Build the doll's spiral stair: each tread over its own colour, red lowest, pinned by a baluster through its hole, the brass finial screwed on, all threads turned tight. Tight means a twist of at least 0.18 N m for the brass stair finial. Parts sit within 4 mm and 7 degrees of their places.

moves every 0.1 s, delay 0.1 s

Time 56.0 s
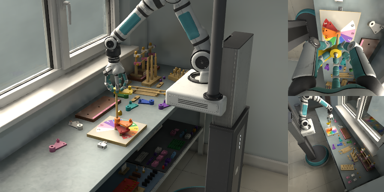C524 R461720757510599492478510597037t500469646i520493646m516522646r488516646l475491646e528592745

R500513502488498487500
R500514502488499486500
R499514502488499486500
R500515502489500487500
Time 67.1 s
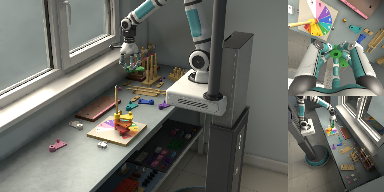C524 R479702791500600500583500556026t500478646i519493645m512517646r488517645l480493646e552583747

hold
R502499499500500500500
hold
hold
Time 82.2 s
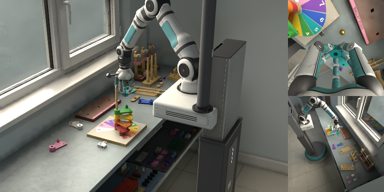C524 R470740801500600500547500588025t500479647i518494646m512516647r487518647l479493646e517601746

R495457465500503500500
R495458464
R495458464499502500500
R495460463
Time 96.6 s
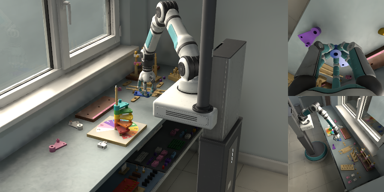C524 R501755830500600500422500562026t500479647i519494646m512517647r488518647l480494647e528615768

R481463463500517500500
R481464462499517500500
R481464462499517500500
R481465462499518500500r506487494l513504493
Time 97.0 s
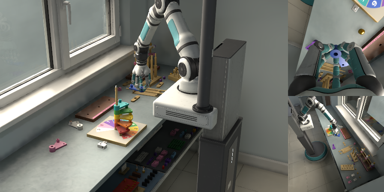C524 R492739814500600501440500580026t500479647i519494646m512517647r488518647l480494647e527601754

R480465462499518501500
R480466461500518501500
R481466461500517500500
R481466461499516500500
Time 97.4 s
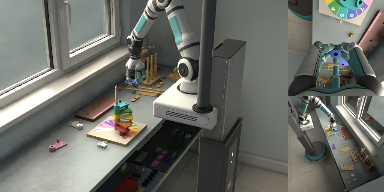C524 R484725797500600501464499593026t500479647i519494646m512517647r488517647l480493647e529591738

R480467461499515500500
R479468460499514500500
R479470460499513500500
R480471459499511501500
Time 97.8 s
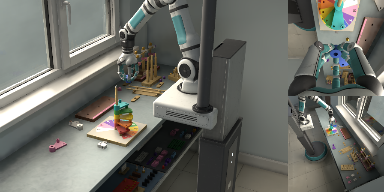C524 R474711779501600501485499599026t500479647i519494646m511517647r488517647l480493647e533586724

R480474460499507501500
R481478462500505500500
R483485468
R487492474
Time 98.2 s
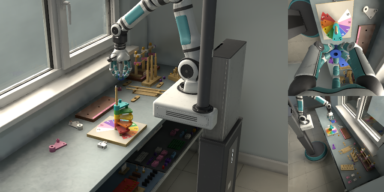C524 R466702762501600501493499600026t500479647i519494646m511517647r488517647l480493647e537583716

R491498483499500501500
R496501490
R499501496i490504495m493488494r507487493l513505493
hold
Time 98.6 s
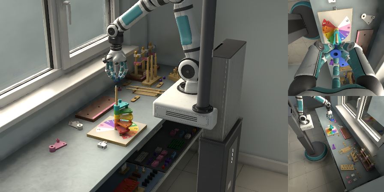C524 R463702757500600501493499600026t500479647i519494646m512517647r488517647l480493647e536583714

hold
hold
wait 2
R502500501
hold
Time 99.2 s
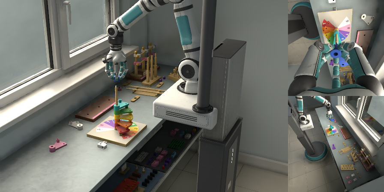C524 R463702757500600500493500600026t500479647i519494647m512517647r488517647l480493647e536583715

R502500501
R502499501
hold
hold
hold
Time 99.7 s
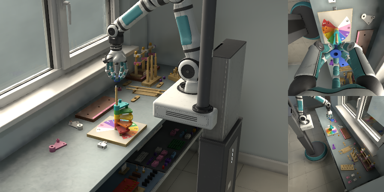C524 R463702757500600500493500600026t500479647i519494647m512517647r488517647l480493647e536583715

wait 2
R499505499500501500500
R497510499501501499500
R497513499501501499500
R499513499
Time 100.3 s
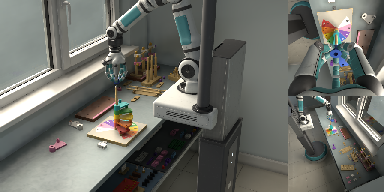C524 R462706757501600501495499600026t500479647i519494647m512517647r488517647l480493647e533584716

R501512500
R502509500
R501508500
R501508500l514506492
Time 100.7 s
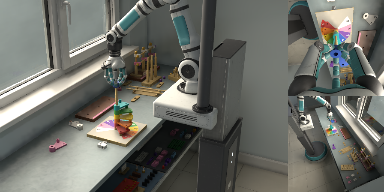C524 R461711757501600501495499600026t500479647i519494647m512517647r488517647l480493647e531585717

R501510500
R502511501
R502510501
R501507500
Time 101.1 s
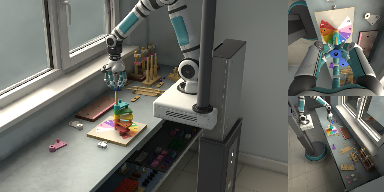C524 R461716757501600501495499600026t500479647i519494647m512516647r488517647l480494647e528586719

R501503500
hold
hold
hold
Rt500497500i493503497m501502500r499502500l508503496
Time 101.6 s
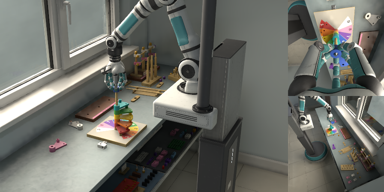C524 R461716757501600501495499600026t500479647i519494647m512517647r488517647l480494647e527586719

hold
Rm501502500r498502500
Rt500497500m502502500r498501500
Rt500497500r497501500
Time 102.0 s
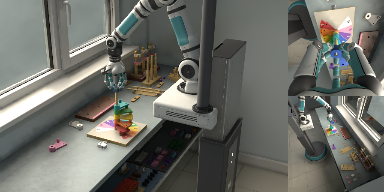C524 R461717757501600501495499600032t500475647i519495647m514519647r486520647l480494647e527586719

Rt500496499i494501497m502501500r498502500l506502497
hold
hold
hold
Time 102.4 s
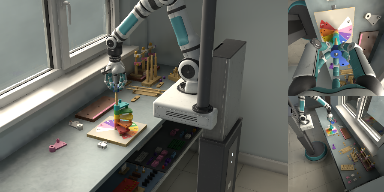C524 R461717757501600501495499600037t500472646i519495647m515520647r485522647l480494647e527586719

hold
R502503500503500500500
R502507500506500500500
R502510499510499501500
R502511498514499501500
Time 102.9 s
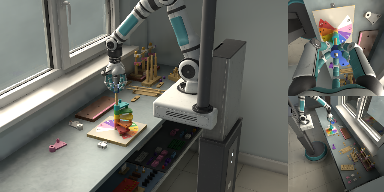C524 R461719757501600507495493600038t500472646i519494647m515520647r484522647l480494647e527586718

R502512497517498501500
R502514498518498501500
R502514498518499502500
R502514498518499502500
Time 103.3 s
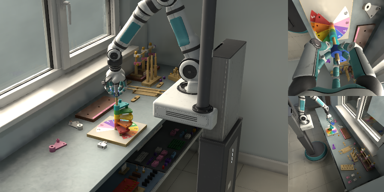C524 R462725756499595532492468594038t500472646i519494647m515520647r484522647l480494646e523587714

R502513498517500502500
R501513498515500502500
R501517499510500501500t500495500m501502499r499502499
R501520500
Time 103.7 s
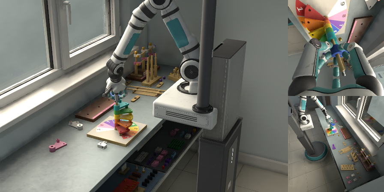C524 R462731756496585553493447584039t500471646i519494647m516521648r484522647l480495646e514591712

R501517501t500494500m500503499r498503500
R501511501t500495501m502503501
hold
R501501501i495501498
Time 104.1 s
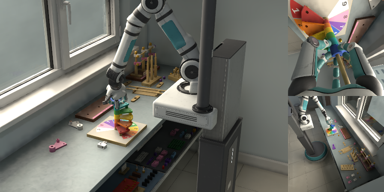C524 R462737756497584555493445583048t500464646i519495646m517524647r483525647l480495646e509594713

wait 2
Ri496500499l504501498
Ri499500500l501500500
Ri501500500l499500500
Rt500499500
Rt500498500m501501500r499501500l499500500
Rt500498500i501500500m501502500r499502500
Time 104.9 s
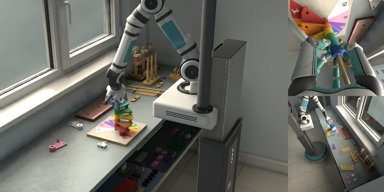C524 R461738756497584554493445584050t500462647i520495647m518525648r482525647l479495646e509594713

Rt500496500i503499500m502503500r498503500l497499500
R501497500t500495500i508497500m504506500r496505500l492496500
R501491500t500497500i511496500m503505499l489495500
R502484499t500500499i511495500m502503499l489495500
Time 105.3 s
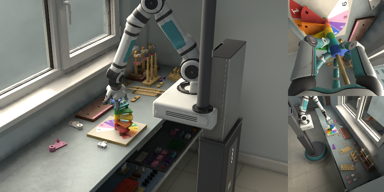C524 R461736756497584554493445584061t500457647i527492646m521530647r479530647l472492646e510593713

R502478492t500502500i509496500r499501500
R503476483t500503500
R503478477t500503500l498499500
R504480475500499500500t500503500
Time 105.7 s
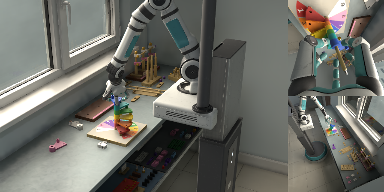C524 R462727749496584555493445583061t500460647i535488647m522531647r478531647l465489646e519588708

R505478472498495497500
R509475471496491494500
R520474481495491494500
R531476497493494495500
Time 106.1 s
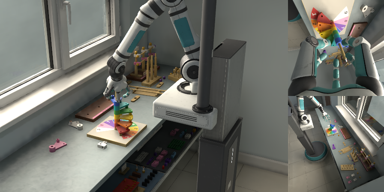C524 R466716738496586550481450584060t500462647i536488647m522531647r478531647l465489646e533583704

R536487518491498498500
R535499535490501500500
R532508543490503500500
R529513544490503500500
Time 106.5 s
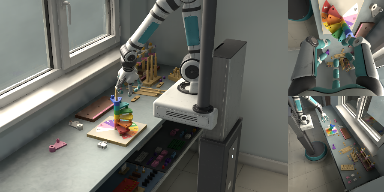C524 R481715750497593537480463591060t500462647i536488647m522531647r478531647l464489646e547580706

R528516545490501499500
R527517545490501499500
R526519545490501499500
R525520545490500499500
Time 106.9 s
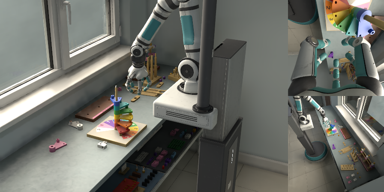C524 R493723768498598522482478596060t500462647i536488647m522531647r478531647l464489646e542582715

R524521544491499499500
R523522544491499499500
R523524543492499499500
R523525543493500499500
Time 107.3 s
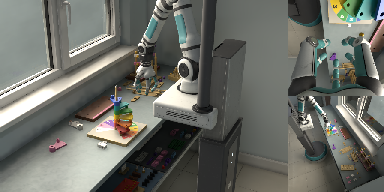C524 R503733787499600507481493598060t500462647i536488647m522531647r478531647l464489646e536588734

R522526542494501499500
R521526541495502499500
R521527540498505500500
R521528539500508500500
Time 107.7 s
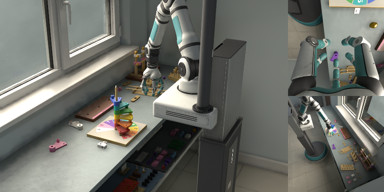C524 R512745806500600499485501599060t500462647i536488647m522531647r478531647l464489646e535598753

R520530538501508500500
R519531537501507500500
R518530534501506500500
R516529530501506500500
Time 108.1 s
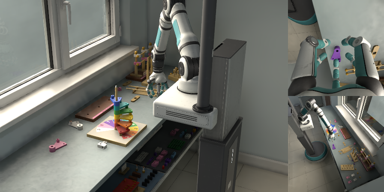C524 R520759822500600499496501600060t500462647i536488647m522531647r478531647l464489646e536611768

R513526523501505500500
R509522516
R505515509501501499500
R502509503
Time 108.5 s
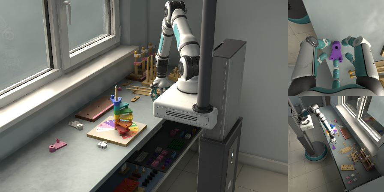C524 R524769830500600499501501600060t500462647i536488647m522531647r478531647l464489646e538621776

R501503500
hold
hold
R500499499
hold
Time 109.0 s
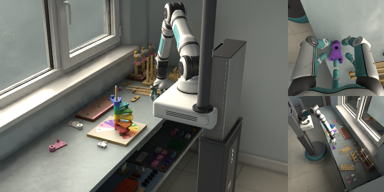C524 R524770831501600500501500600060t500462647i536488647m522531647r478531647l464489646e538622777

hold
R500499498
R499498498
hold
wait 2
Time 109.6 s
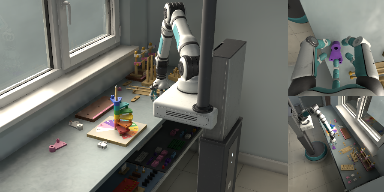C524 R524770830501600500501500600060t500462647i536488647m522531647r478531647l464489646e537622776

R501503499500501501500t500504500i497501500m498497500r502496500l503501500
R501508499t500507500i493502500m496494500r504493500l506502500
R501513500t500510500i491503500m494491500r506491500l509503500
R500515500500501500500t500511500i489503500m493491500r507491500l511503500
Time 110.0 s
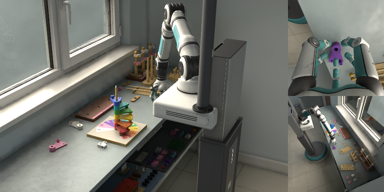C524 R524773831500600500502500600047t500469647i530490647m519526647r481525647l470490647e537624778

R500514499t500511500i489504500m493490500r507491500l511503500
R500510499t500511500i489504500m493490500r507491500l511504500
R501504499t500505500i495502500m497495499r504494499l505502500
Rt500500499i499500499m499499499r501499499l503501500
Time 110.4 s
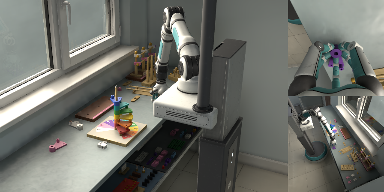C524 R524778831500600500503500600027t500478648i521493648m513517648r487518648l480493648e537628780

Rt500506497i494502497m496495497r505494496l505501497
R500501499t500509496i489504495m493490495r507490494l509503495
Rt500512495i486505493m491488493r509487493l512504493
R500499499
R500492498r509488493
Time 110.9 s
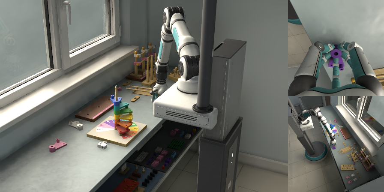C524 R524778831500600500503500600026t500479647i520493647m512517647r487517647l481494647e537628780

R499483496500499500500t500510495l512503494
R492473490500496500500
R485466481500493500500
R479462474500490500500
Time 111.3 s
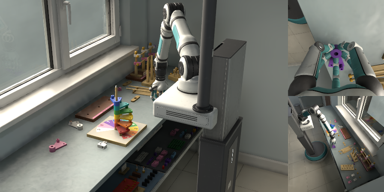C524 R520768827500600500497500600026t500479647i520493647m512517647r487517647l481494647e536619774

R477461471500488500500
R476461470500487500500
R475462470499486500500
R474463470499485501500
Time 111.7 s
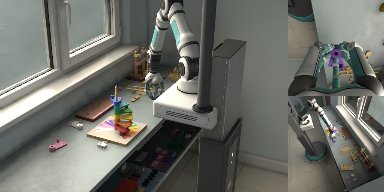C524 R510751814500600500477500597026t500479647i520493647m512517647r487517647l481494647e532605760

R474464470500485501500
R475464469500485500500
R474464469499484500500
R474465469499483500500
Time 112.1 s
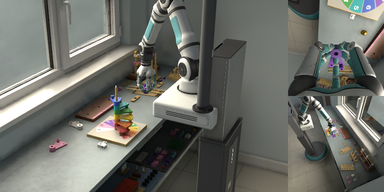C524 R498736801500600500455500589026t500479647i520493647m512517647r487517647l481494647e531594745

R474466468500483500500
R473466468500483500500
R473466468499483500500
R473467468499483501500
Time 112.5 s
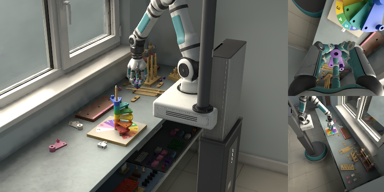C524 R486721786500600500434500575026t500479647i520493647m512517647r487517647l481494647e533587730

R473468468499483501500i488506494l512502494
R473469468499483500500
R472470467500483500500
R472474467500483500500
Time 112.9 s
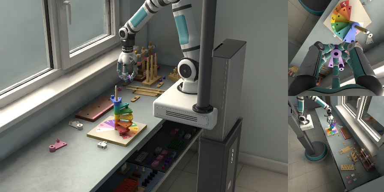C524 R473707772500600500416500555026t500479647i520494647m512517647r487517647l481494647e536584720

R474478469499485501500
R478486474499488501500
R482492479499490500500
R488498486500493500500
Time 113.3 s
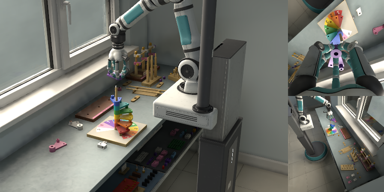C524 R463701760500600500407500537026t500479647i520494647m512517647r487517647l481494647e536583715

R494501492500496501500
R498501497m493488493
R500500500
hold
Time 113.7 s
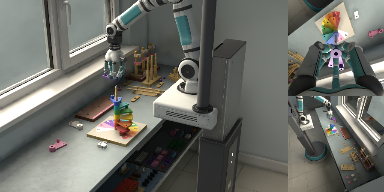C524 R461701758499600500406499534026t500479647i520494647m512517647r487517647l481494647e535583715

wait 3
R502499501
R503499502
hold
hold
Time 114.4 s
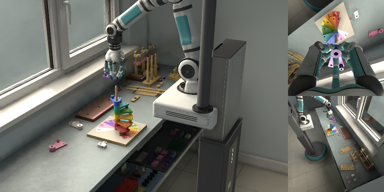C524 R461701758499600500406499534026t500479647i520494647m512517647r487517647l481494647e536583715

hold
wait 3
R502505498
R502512497500499500500
R502515497
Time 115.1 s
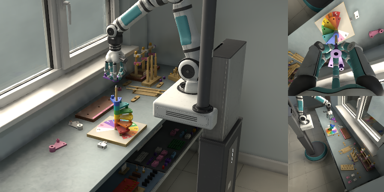C524 R461704757499600500406499534026t500479647i520494647m512517647r487517647l481494647e534583716

R502514498
R502512499499500501500
R502510500
R502509501
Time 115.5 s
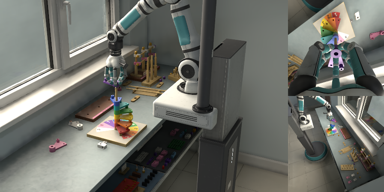C524 R462710757499600499406499533026t500479647i520494647m512517647r487517647l481494647e532584717

R501509501
R501513501
R501518500
R502524500
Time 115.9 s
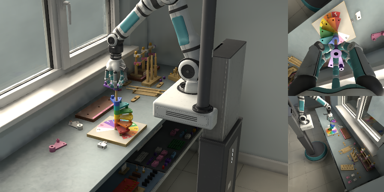C524 R461716757499600499406499533026t500479647i520494647m512517647r487517647l481494647e528586719

R502527500
R502527500
R501524500
R501516500
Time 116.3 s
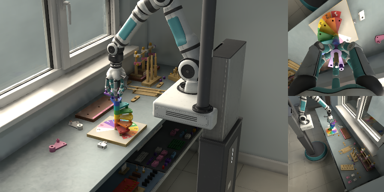C524 R462728757499600499406499533026t500479647i520494647m512517647r487517647l481494647e521589723

R501509500
R502504500
hold
hold
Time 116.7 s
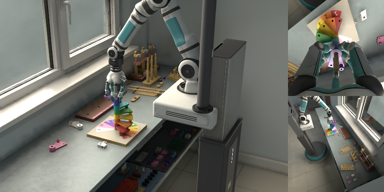C524 R462730757499600499406499533025t500479647i520494647m512517647r487517647l481494647e520590724

R501499500
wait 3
R501500501t500509496i490504495m494489494r509490494l510501495
Rt500504498i496502498m498495498r504496498l504501498
R502500500t500499500i500501500m500501500r499500500l499500500
Ri501500500r499500500
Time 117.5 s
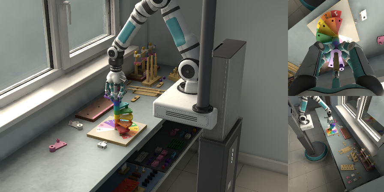C524 R462730757499600499406499533026t500479647i521493647m512517647r487517647l480494647e520590724

Rm500501500r499501500
Rt500499500i501500500m501500500l499500500
Rt500498500i502500500m501502500r499502500l498499500
R501499500t500494499i506498499m504505499r496505499l494498499
R501493500t500492499i508498499m505507499r494509499l492497499
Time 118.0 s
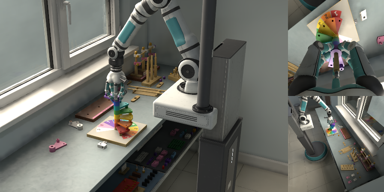C524 R462730757499600499406499533031t500476647i523493647m513519647r486519647l478493647e520590724

R501484501t500490500i510497500m506508500r493511500l490496500
R502472501t500490500i510497500m506508500r494509500l489496501
R501463500500500499500l493498500
R501458500r499502500l496499500
